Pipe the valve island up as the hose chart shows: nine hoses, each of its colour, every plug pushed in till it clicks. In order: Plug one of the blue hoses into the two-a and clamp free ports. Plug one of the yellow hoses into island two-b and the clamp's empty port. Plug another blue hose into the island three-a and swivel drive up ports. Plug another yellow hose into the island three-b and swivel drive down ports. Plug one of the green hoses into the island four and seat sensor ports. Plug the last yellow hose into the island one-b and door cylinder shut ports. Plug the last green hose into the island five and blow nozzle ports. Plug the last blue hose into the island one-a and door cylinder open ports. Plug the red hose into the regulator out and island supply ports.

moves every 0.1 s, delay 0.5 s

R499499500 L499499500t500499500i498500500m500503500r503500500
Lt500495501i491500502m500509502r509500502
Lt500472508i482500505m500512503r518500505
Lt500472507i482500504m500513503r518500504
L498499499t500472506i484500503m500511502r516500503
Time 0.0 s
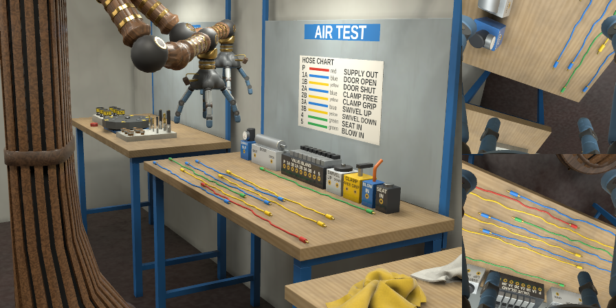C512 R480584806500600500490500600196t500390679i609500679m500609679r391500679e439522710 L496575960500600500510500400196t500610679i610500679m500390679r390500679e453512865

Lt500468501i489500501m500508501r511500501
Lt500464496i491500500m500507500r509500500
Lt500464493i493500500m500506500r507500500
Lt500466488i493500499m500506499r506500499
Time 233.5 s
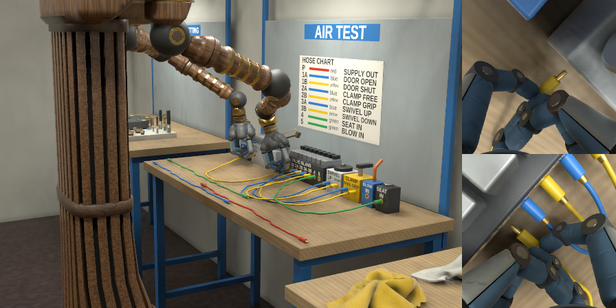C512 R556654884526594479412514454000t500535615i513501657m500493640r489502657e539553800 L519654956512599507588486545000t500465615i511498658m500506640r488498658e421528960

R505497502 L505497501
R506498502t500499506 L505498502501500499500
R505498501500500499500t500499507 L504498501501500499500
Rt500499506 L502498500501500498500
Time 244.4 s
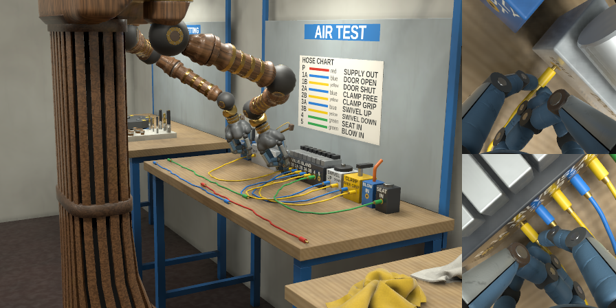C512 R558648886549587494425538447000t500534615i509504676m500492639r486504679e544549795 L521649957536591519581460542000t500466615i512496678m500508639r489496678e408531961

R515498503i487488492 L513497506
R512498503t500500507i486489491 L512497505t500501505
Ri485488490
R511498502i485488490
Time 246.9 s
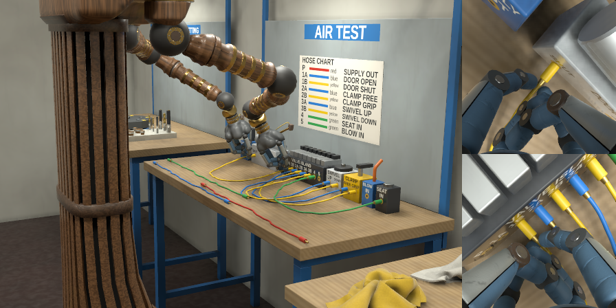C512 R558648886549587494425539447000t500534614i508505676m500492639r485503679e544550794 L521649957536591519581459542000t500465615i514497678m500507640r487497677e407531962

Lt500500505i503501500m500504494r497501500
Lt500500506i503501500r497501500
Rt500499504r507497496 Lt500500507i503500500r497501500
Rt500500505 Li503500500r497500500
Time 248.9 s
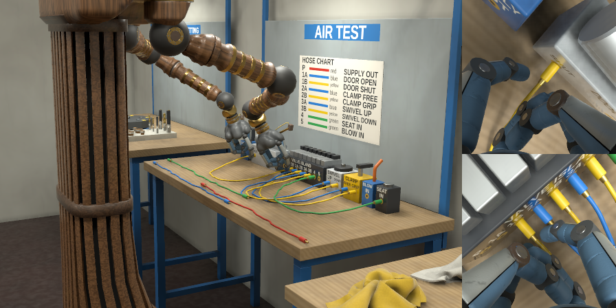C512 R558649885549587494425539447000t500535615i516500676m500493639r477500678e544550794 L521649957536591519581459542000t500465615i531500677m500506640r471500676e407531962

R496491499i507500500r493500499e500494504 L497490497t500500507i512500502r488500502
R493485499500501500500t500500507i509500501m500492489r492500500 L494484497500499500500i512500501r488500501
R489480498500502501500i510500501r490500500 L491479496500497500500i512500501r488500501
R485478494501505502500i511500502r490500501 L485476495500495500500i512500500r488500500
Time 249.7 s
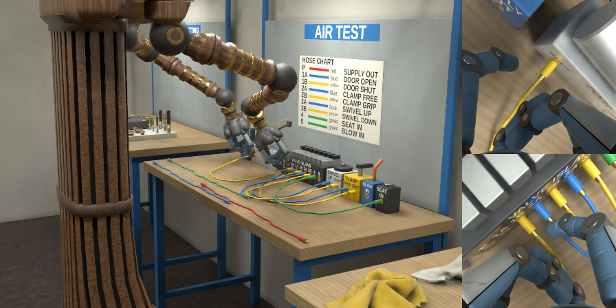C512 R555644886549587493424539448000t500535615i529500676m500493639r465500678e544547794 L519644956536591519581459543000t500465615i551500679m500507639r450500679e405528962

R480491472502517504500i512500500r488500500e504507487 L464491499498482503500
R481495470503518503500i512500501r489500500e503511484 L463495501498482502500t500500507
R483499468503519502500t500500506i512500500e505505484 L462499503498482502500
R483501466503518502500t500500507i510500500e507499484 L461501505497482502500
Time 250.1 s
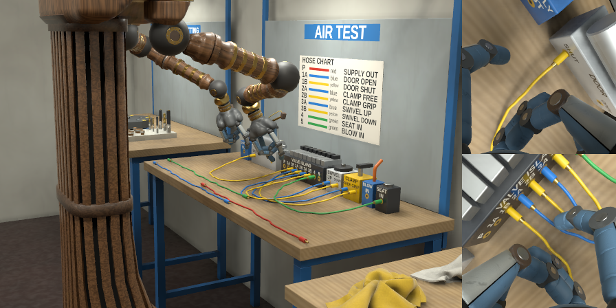C512 R548635880545589489416537461000t500535615i542500678m500493640r452500679e546546792 L508634955532592523573461555000t500466615i564500679m500508639r437500679e397523963

R482502466503518503500m500492489e508496483 L461502505497482501500
R483503466503518503500e508496481 L461503506497482501500
R483503466503518503500e508495481 L461503505497482502500
R483504465504518503500e508494480 L462503505497482502500
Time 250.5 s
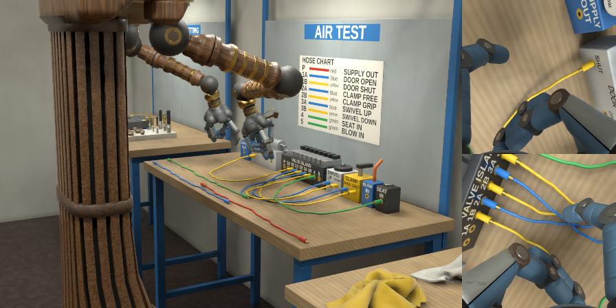C512 R538631868537591483407534486000t500534615i557500679m500492639r438500679e549549784 L492631956523593527557464574000t500465615i565500679m500508639r435500679e386523963

R483504465503518502500e506503475 L462503505498482501500
R483503465503518503500m500493490e502513471 L461503506498482501500
R483504465504518503500e501515468 L461502506497482502500
R484504466504518502500e503503474 L462502506497482502500
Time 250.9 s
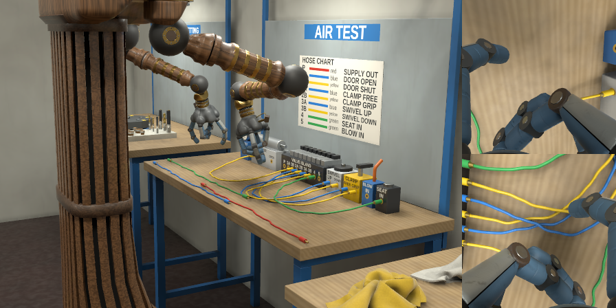C512 R531632854529594480406532513000t500535615i564500679m500492638r436500679e552548776 L475632959514595528534469589000t500465614i565500679m500508638r435500679e372525960

R484505468503518502500e504499475 L464504505497482501500
R486508472503518502500e500507474 L466507505497482501500
R488511476504518501500 L470510505498483501500
R490514480504518500500 L476513503498482500500m500507490
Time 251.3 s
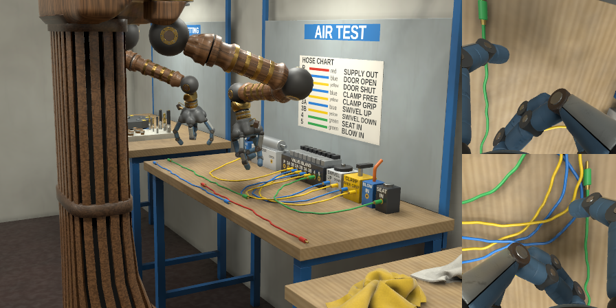C512 R522634839520596479412527540000t500535615i565500679m500492638r436500679e555549764 L457634962505596527509473596000t500465615i565500679m500508638r435500679e359527956

R492515482504517500500 L480515502497482499500
R493515485503515500500 L484514502497484499500
R494512488503513499500 L486513502498486500500
R495509490502510499500 L490509501499490500500
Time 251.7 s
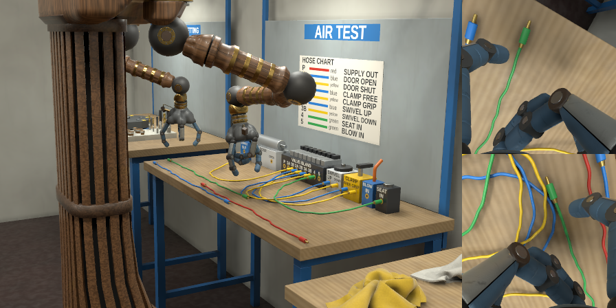C512 R516637826513597481426522564000t500535614i565500679m500492638r436500679e555551751 L441637965497597522482478596000t500465614i565500679m500508638r435500679e348528951

R497506493501506500500 L494505500500494500500
R498502497501502500500 L497502500
R500500498 L499500499
L500499499500500500500
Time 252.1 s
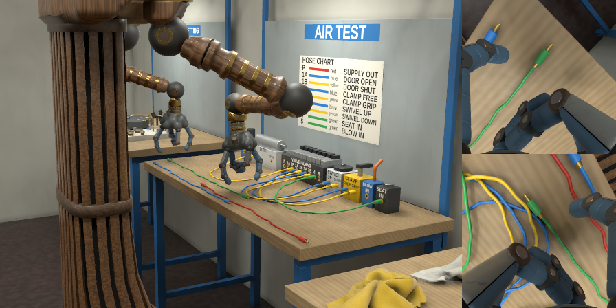C512 R512644820509598484445518581000t500535615i565500679m500492638r436500679e552560739 L433644967493598517458482589000t500465614i565500679m500508638r435500679e342535946

hold
Lt500501503m500501498
L500503498t500501502
L501508498t500501502
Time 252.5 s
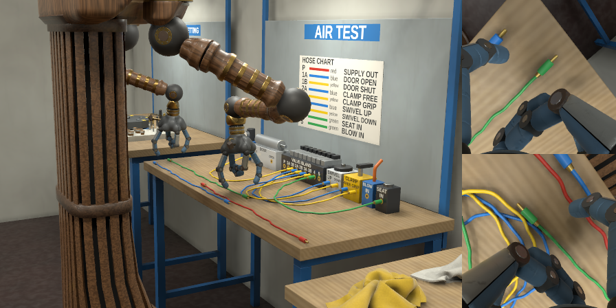C512 R511646818508599485451517586000t500535614i565500679m500492637r436500679e550563735 L431646967492598515451483585000t500465615i565500679m500508638r435500679e340538945

L502510498t500500501
L502509498
L501505498t500500503m500501499
hold
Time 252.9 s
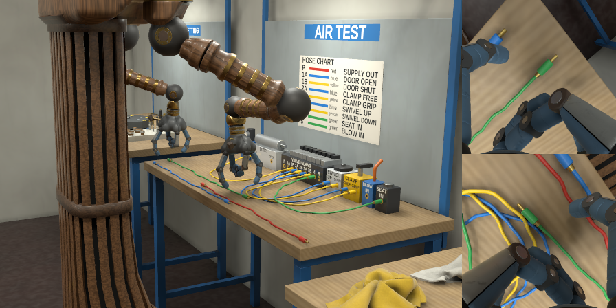C512 R511646818508599485451517586000t500535615i565500679m500492638r436500679e550563735 L431646967492598515451483585000t500465614i565500679m500508638r435500679e341538945

hold
Lt500501502i498500500m500501500r502500500
Li499500500m500501498r501500500
Lt500500501m500501498
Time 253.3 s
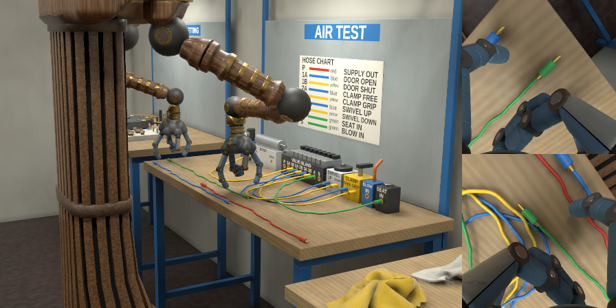C512 R511646818508599485451517586000t500535614i565500679m500492638r436500679e550563735 L432651967492598515451483585000t500465614i565500679m500507639r435500679e342541945

Li498500500r502500500
Lt500500503m500501499
Li498500500r502500500
Li498500500r502500500
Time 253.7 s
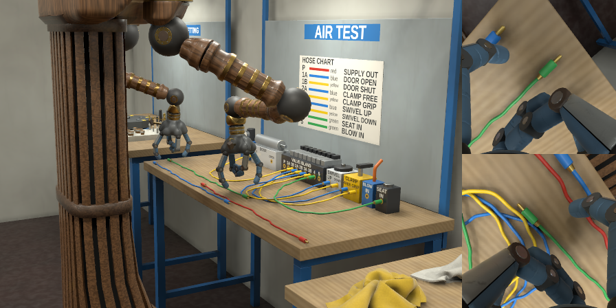C512 R511646818508599485451517586000t500535614i565500679m500492638r436500679e550563735 L432651967492598515451483585000t500465614i564500679m500507640r436500679e342541945

Lt500501502i498500500r502500500
Li498500500r502500500
Lt500500501i498500500r502500500
Li498500500r502500500
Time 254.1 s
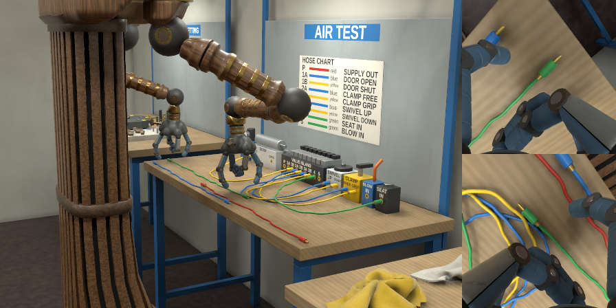C512 R511646818508599485451517586000t500535615i565500679m500492638r436500679e550563735 L432651967492598515451483585000t500465614i563500679m500506640r438500679e342541945

Lt500500503i498500500r502500500
Lt500500508i488500498m500506492r512500498
L499500499
L499502499t500501507i488500498m500506492r512500498
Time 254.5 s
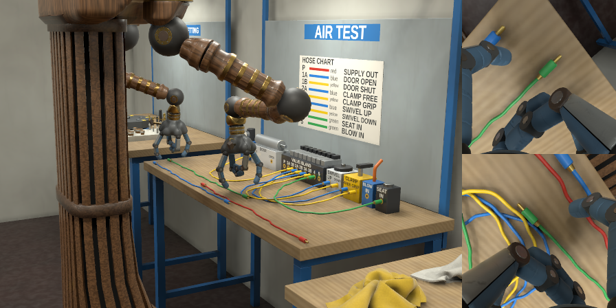C512 R511646818508599485451517586000t500535614i565500679m500492638r436500679e550563735 L432651967492598515451483585000t500465614i561500679m500506640r439500679e342541945

L499504500i489500497m500506491r511500497
L500505500i489500497r511500497
L499506500t500501505i489500496m500506491r511500496
L499508500i489500496r511500496
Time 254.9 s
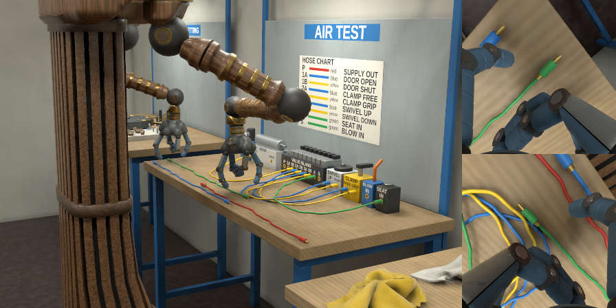C512 R511646818508599485451517586000t500535615i565500679m501492638r436500679e550563735 L432651967492598515451483585000t500465615i554500678m500506640r446500678e342541945

L499509500i489500495r511500495
L499509500t500501506i490500495r510500495
L499509500i490500495r510500495
L499509500i490500494r510500494
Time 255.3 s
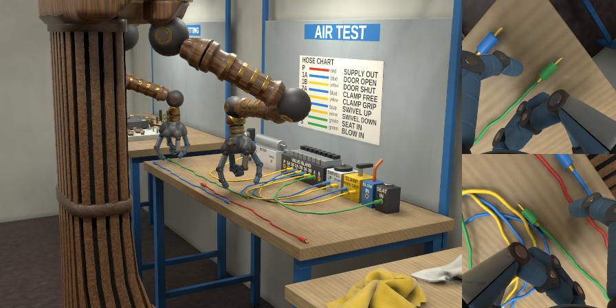C512 R511646818508599485451517586000t500535614i565500679m500492637r436500679e550563735 L432653967492598515451483585000t500465616i540500675m500506641r460500675e342542945

L499507500i490500494r510500494
L499507500t500501504i491500494r509500494
L499506500t500501503i491500493r509500493
L499504499i491500493r509499493
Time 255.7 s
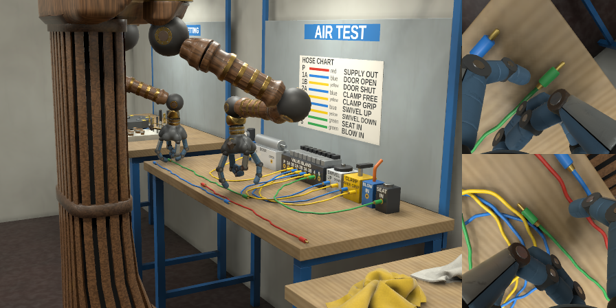C512 R511646818508599485451517586000t500535615i565500679m501492638r436500679e550563735 L431658968492599515451483585000t500465615i528500669m500506640r473500669e343544944

L499502499t500501504i492500493r508499493
Lt500501505i492499493m500506491r508499493
Lt500500506i492499493r508499493
Li492499493r508499493
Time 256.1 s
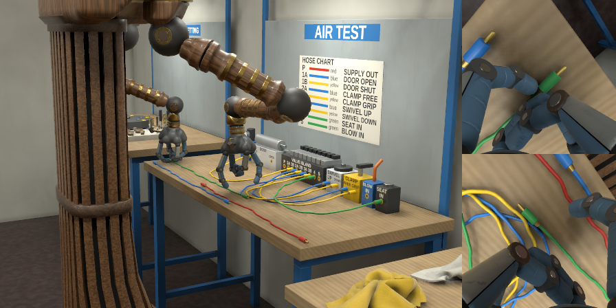C512 R511646818508599485451517586000t500535614i565500679m500492638r436500679e550563735 L431661968492598515451483585000t500465615i515500661m500506640r485500661e344546944

L500498499t500500507
L500495499
L500492499t500501504i492500494m500506492
L499490498m500506492
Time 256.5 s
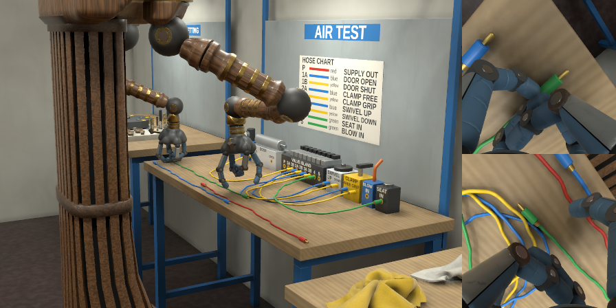C512 R511646818508599485451517586000t500535614i565500679m501492638r436500679e550563735 L431662969492599515451483586000t500466615i512500657m500507639r489500657e344547944

L499487498
L500484499
L500481499
L499480499
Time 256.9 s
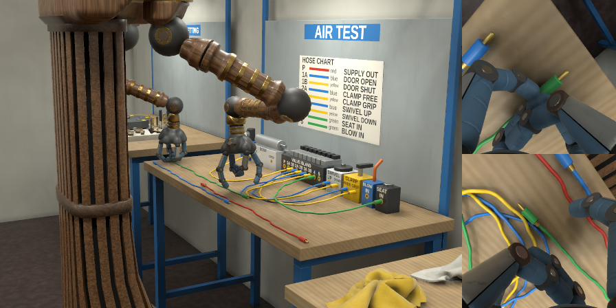C512 R511646818508599485451517586000t500535615i565500679m501492639r436500679e550563735 L431661969492598515451483585000t500465615i511499656m500506640r489499656e344546944

L499486499
hold
L500499499
hold
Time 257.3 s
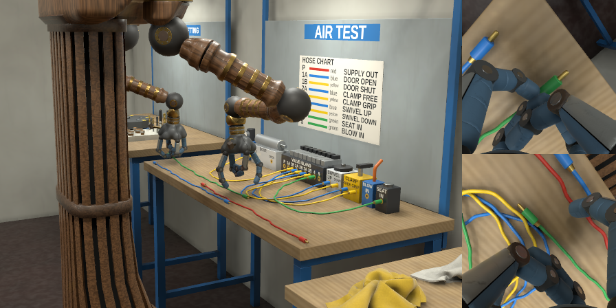C512 R511646818508599485451517586000t500535614i565500679m500492638r436500679e550563735 L431655969492598515451483585000t500465615i511499656m500507639r489499656e342543944

hold
hold
R498499501m499495492 L498499502
R496498504t500499506 L496499506
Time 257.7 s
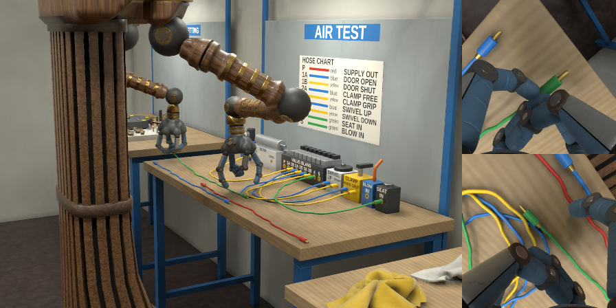C512 R511646818508599485451517586000t500535615i565500679m501492639r436500679e550563735 L431650969492598515451483585000t500466615i511499656m500507640r489499656e341540945

R494498509 L492499512
R492497513t500499507 L489499517
R490496516 L488499519
R489496516 L488498520e500492502
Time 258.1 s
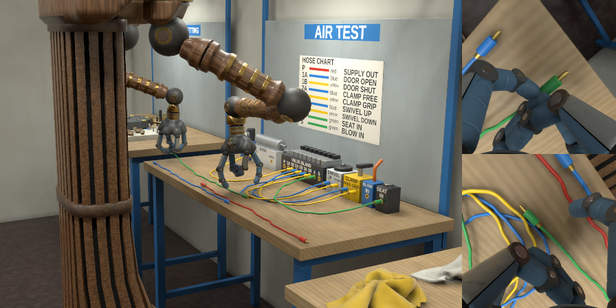C512 R511646818508599485451517586000t500535614i565500679m500492637r436500679e550563735 L431650969492598515451483585000t500465615i511499656m500507639r489499656e341540945

R489496515 L489498519
R490497513 L489498518
R493498510t500499506 L492499513
R496498506t500499507m500495493 L495498508
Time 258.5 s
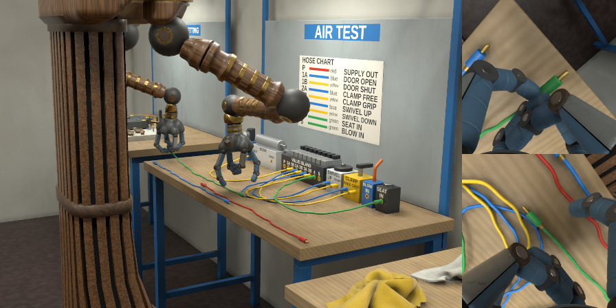C512 R508645823508598485451517586000t500535614i565500679m500493638r436500679e549564740 L427651975492598515451483585000t500466615i511499656m500507639r489499656e340539944

R498499502t500499507 L497498503
hold
hold
hold
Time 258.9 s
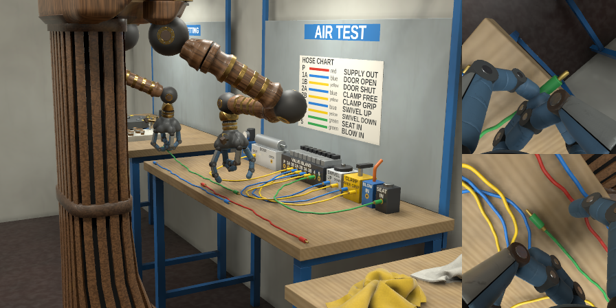C512 R504644830508598485451517586000t500535614i565500679m500493638r436500679e548566749 L423651984492599515451483585000t500465615i511499656m500507640r489499656e339536944

R498503500500501500500t500499502m500499498
R498507501
R497512503500501500500t500499502
R497515504500502499500t500499503m500499499
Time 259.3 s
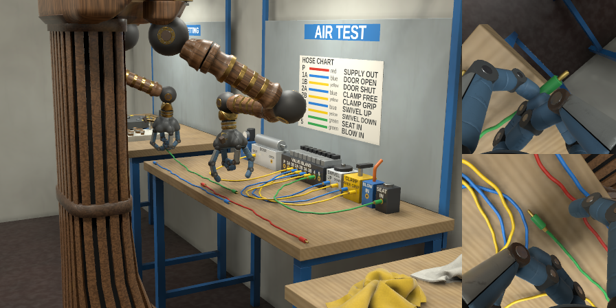C512 R503643831508598485451517586000t500535614i565500679m500493638r436500679e548567751 L422650986492598515451483585000t500465615i511499656m500507639r489499656e339535944

R497513503
R498509502501501500500
Rt500500501
hold
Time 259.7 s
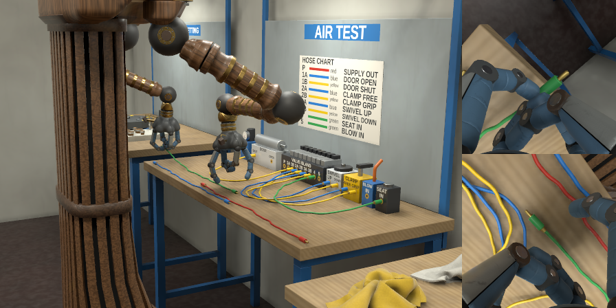C512 R503646832508598485452517586000t500535614i565500679m500493639r436500679e547568751 L422650986492598515451483585000t500465615i511499656m500507640r489499656e339535944

Rt500500501
hold
Rt500499503i498500500m500499500r502500500
Ri499500500m500499498r501500500
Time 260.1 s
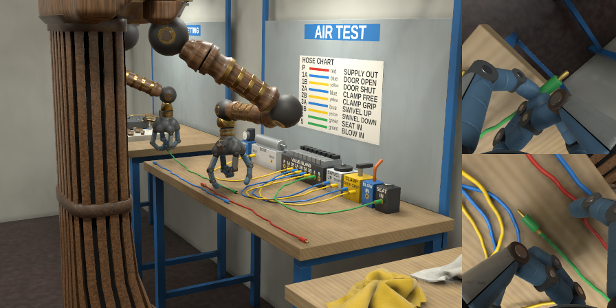C512 R502651834508598484454518587000t500535614i565500679m500493639r436500679e545570753 L422650986492598515451483585000t500465615i511499656m500507639r489499656e339535944

R499500499t500500502m500499498
Rt500500501i498500500r502500500
Rt500500501
R500499499t500500501i498500500
Ri498500500r502500500
Rt500499503i498500500r502500500
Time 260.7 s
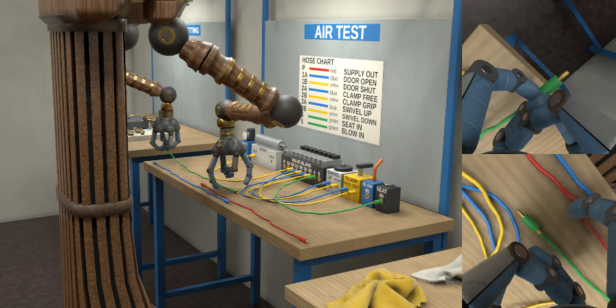C512 R502651834508599485454517587000t500535614i564500679m500493640r437500679e545571753 L422650986492598515451483585000t500465615i511499656m500507639r489499656e339535944

Ri498500500r502500500
Ri498500500r502500500
Rt500500501i498500500r502500500
Ri498500500r502500500
Rt500500501i498500499r502500499
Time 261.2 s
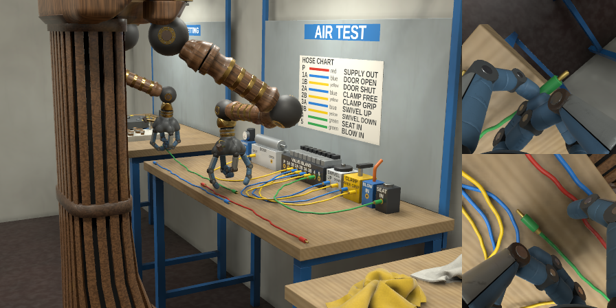C512 R502651834508599485454517587000t500535614i562500679m500494640r438500679e545571753 L422650986492598515451483585000t500465615i511499656m500507639r489499656e339535944

Rt500500506i488500498m500494492r512500498
R500501499t500500508i488500498r512500498
R500503498i488500497r512500497e501498503
R500504498i489500497r511500497
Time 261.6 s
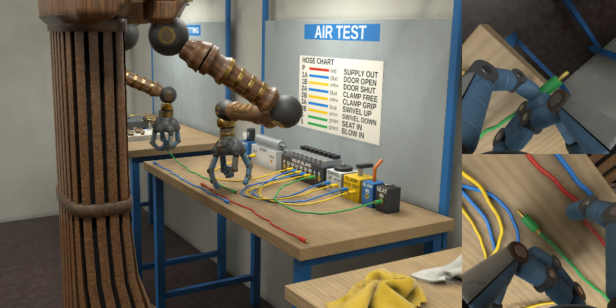C512 R502651834508599485454517587000t500535614i560500679m500493640r441500679e545571753 L422650986492598515451483585000t500465615i511499656m500507639r489499656e339535944

R500506498i489500496r511500496
R500508497t500498504i489500496m500494491r511500496
R501508497i489500496r511500496
R501508497i489500495r511500495
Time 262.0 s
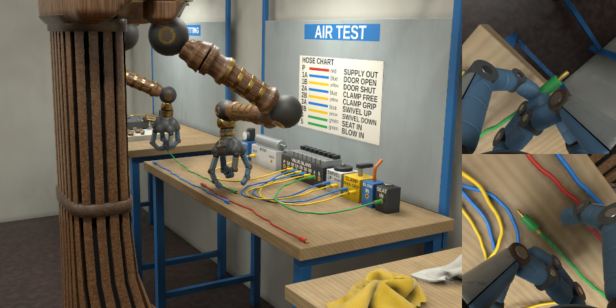C512 R502651834508599485454517587000t500535615i549500677m500493640r451500677e545571753 L422650986492598515451483585000t500465615i511499656m500507639r489499656e339535944

R500509497i490500495m500494491r510500495
R500510497t500500505i490500495r510500495
R501510497t500500506i490500494r510500494
R501508498t500500507i490500494r510500494
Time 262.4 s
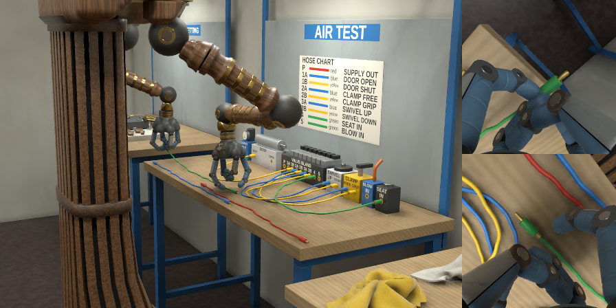C512 R502655833508598485454517587000t500535615i536500673m500494640r464500673e545571753 L422650986492598515451483585000t500465615i511499656m500507640r489499656e339535944

R500507498i491500494r509500494
R500505498i491500494r509500494
R500504498t500499504i491501493r509500493
Ri492501493m500494492r508499493
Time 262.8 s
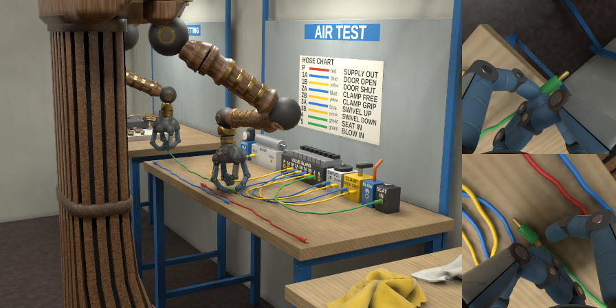C512 R502659833508598485454517587000t500535615i524500667m500493639r477500667e544572752 L422650986492598515451483585000t500465615i511499656m500507639r489499656e339535944

Ri492501493r508500493
Ri492501493r508500493
Rt500499505
R500498498t500499506m500494492
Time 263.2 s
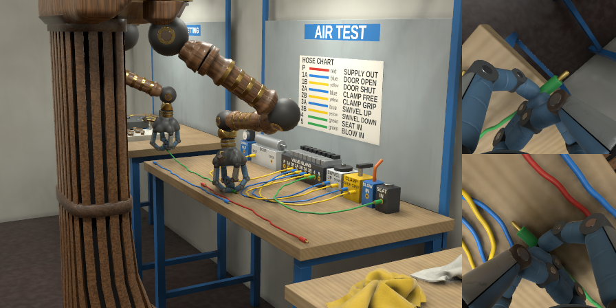C512 R503661832508599485454517587000t500535615i512500659m500494640r488500659e544573752 L422650986492598515451483585000t500466615i511499656m500507640r489499656e339536944

R500496499t500500507
R500493499
R499491499
R499487499
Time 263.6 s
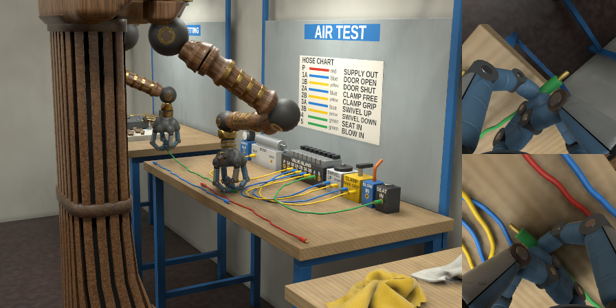C512 R503662832508599485454517587000t500535615i512500657m500493639r489500657e544573751 L422650986492598515451483585000t500465615i511499656m500507639r489499656e339536944

R500484499
R500481498
R500481498
R500488499
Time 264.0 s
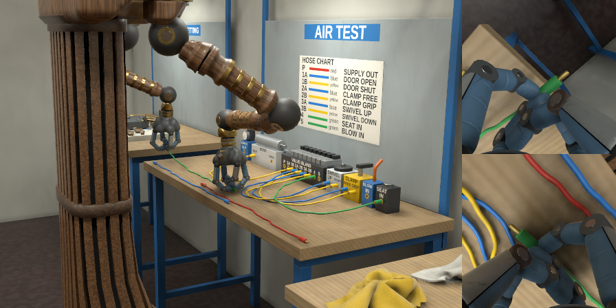C512 R503660832508599485454517587000t500535615i512500657m500494640r489501657e544573751 L422650986492598515451483585000t500466615i511499656m500507640r489499656e339536944

hold
hold
hold
hold
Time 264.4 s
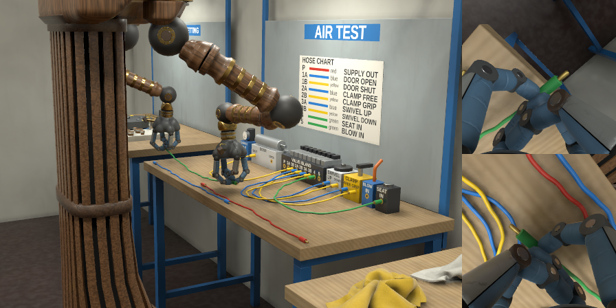C512 R503652832508599485454517587000t500535615i512500657m500494640r489501657e545571751 L422650986492598515451483585000t500465615i511499656m500507639r489499656e339535944

R502498498500499500500 L504497496500501500500
R504496498500498500500 L511494493500503501500
R509494498500497500500 L521490489500505501500
R513492497500495500500 L530486484500507501500
